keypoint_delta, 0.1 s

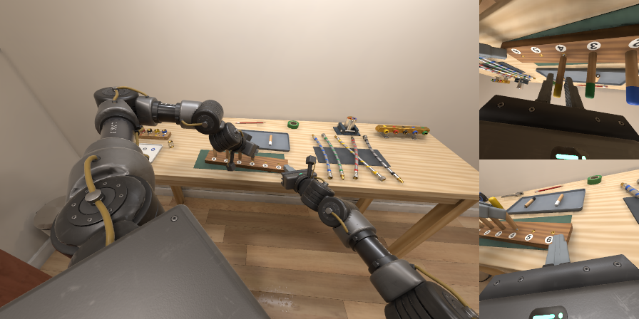R 187 501 537, -20 33 92, 98 0 21, 0. L 52 453 590, 46 67 57, -78 0 63, 23. Camera 535, 0 65 76, 100 0 0

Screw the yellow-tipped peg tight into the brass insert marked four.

R501505500501504500501504500 L511487514484528475478528481
